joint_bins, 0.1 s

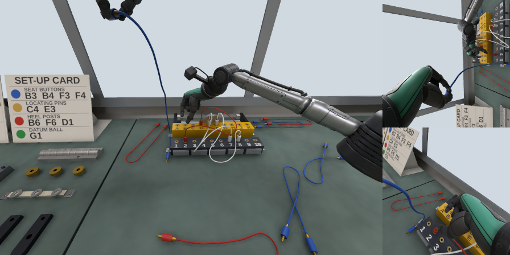R joints 101 29 -78 77 86 -57 30, 649 -3 157, -11 32 -94, 91 41 3, 22, tips 15 21 125, 15 72 126, 6 44 74, -9 41 66, -21 39 59. L joints 135 33 -69 101 71 -104 8, 498 110 457, 45 53 -72, -78 63 -2, 4, tips 15 -32 124, 17 -56 126, 7 -45 63, -10 -43 56, -22 -42 51. Torso joints 172. Base. Camera 191 -4 430, 82 -4 -58, -4 -100 1

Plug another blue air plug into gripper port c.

132 127 128 127 127 123 127 57 128 128 128 128 128 128 128 128 128 128 128 128 128 128 128 134 125 130 124 125 127 116 0 128 128 128 128 128 128 128 128 128 128 128 128 128 128 128 128 128 128 128
